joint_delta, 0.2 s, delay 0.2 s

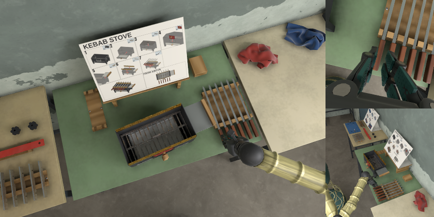R joints 89 89 91 132 71 75 53, 585 -459 88, 41 -6 -91, -15 -99 0, 20. Torso joints 532. Base. Camera 540 -104 1221, 26 -13 -96, -43 -90 0

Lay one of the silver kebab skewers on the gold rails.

R498498497498496497502500 B500500500
